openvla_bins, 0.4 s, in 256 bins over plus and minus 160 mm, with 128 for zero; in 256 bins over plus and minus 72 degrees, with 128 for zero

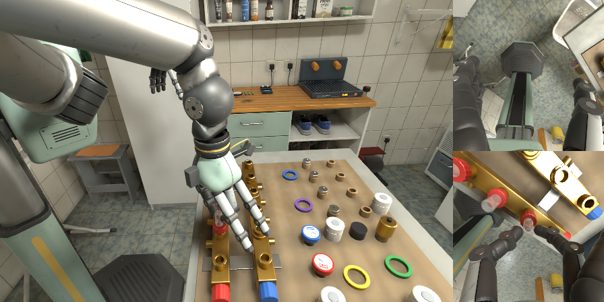R -16 123 467, 5 85 52, 68 35 -64, 15, tips 0 -17 145, 23 103 129, 0 16 146, -23 102 130. L -211 -217 844, 4 85 52, 72 34 -61, 126, tips 0 76 145, 23 -74 147, 0 -74 147, -23 -74 147. Base. Camera 482, -4 -85 -52

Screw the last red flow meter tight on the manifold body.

128 128 128 131 175 157 0 128 136 124 128 123 132 128 114 121 128 123 132 128 128 128 128 128 128 255 128 128 128 128 128 128 128 128 128 128 128 128 128 128 128
